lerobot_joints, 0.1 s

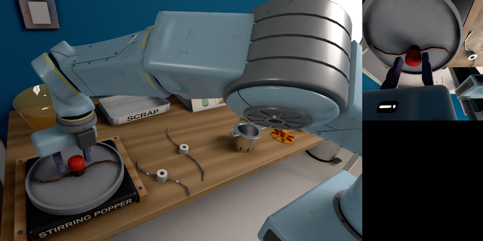R joints -74 63 -49 68 23 81 173, 458 508 83, 0 -1 -100, 17 -99 1, 42. Torso joints 499. Camera 75 541 440, 67 -48 -57, -51 -85 11
{"j1.pos": -74.1, "j2.pos": 62.9, "j3.pos": -48.6, "j4.pos": 67.9, "j5.pos": 22.6, "j6.pos": 80.8, "j7.pos": 172.8, "grip.pos": 58, "t1.pos": 498.6}

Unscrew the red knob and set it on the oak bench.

{"j1.pos": -74.3, "j2.pos": 63.5, "j3.pos": -49.1, "j4.pos": 67.5, "j5.pos": 23.1, "j6.pos": 81.1, "j7.pos": 172.7, "grip.pos": 3, "t1.pos": 497.5}
